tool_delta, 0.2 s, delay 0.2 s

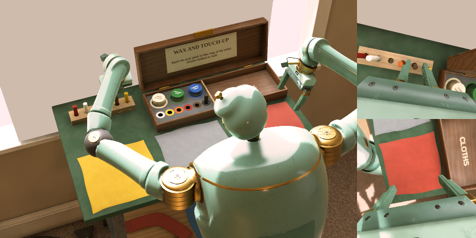R 375 1337 1407, -33 94 -11, -34 -1 94, 110. L -262 1381 1493, -14 91 39, 94 0 33, 30. Base. Camera 2272, -1 72 70, 100 2 0

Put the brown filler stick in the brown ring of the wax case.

L489500524501500500497 B500500500
